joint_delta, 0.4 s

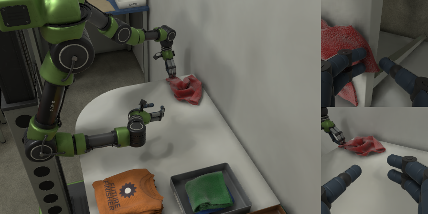R joints -2 -30 114 81 -74 6, 395 -29 161, 79 57 -24, 59 -81 0, 35, tips 0 -27 145, 12 25 147, -12 25 147. L joints 25 38 37 -3 -72 -114, 610 387 6, 1 -60 -80, 0 80 -60, 18, tips 0 15 145, 12 -20 147, -12 -19 147. Torso joints 668. Base. Camera 62 -1128 1152, 23 72 -65, 95 -30 0

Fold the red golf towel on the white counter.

Rt500500500i500500500m500500500 L498491524500485501487t500494500i500508500m500508500 B500500500
